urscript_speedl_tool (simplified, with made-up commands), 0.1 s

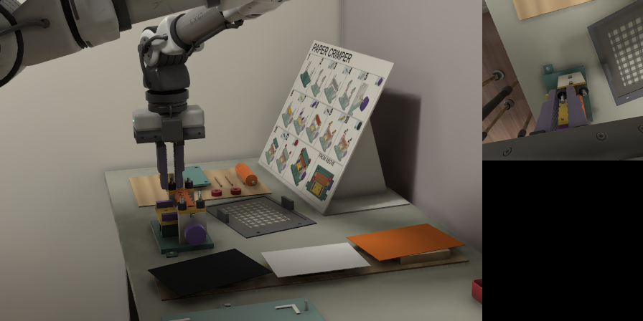R -127 388 1275, -1 100 0, 97 0 23, 13. Base. Camera 1191, -1 27 96, 100 3 0

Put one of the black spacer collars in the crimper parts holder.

speedl(in_tool([0.000, 0.000, 0.000, 0.00, 0.00, 0.00]), a=5)
rq_move(234)
set_base([0.000, 0.000, 0.00])
